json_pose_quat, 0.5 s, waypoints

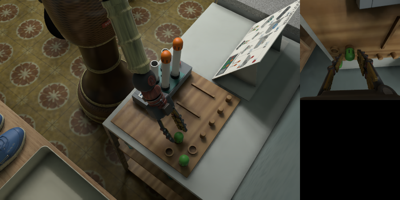R 804 -109 70, 55 8 -83, -14 99 0, 52. Camera 1053 -411 1067, -38 28 -88, 64 76 -3
{"arm": {"position": [0.804, -0.109, 0.070], "rotation": [0.291, -0.069, 0.954, 0.022], "gripper": 0.052}}

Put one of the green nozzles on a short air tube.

{"arm": {"position": [0.816, -0.108, 0.054], "rotation": [0.294, -0.073, 0.953, 0.023], "gripper": 0.031}}
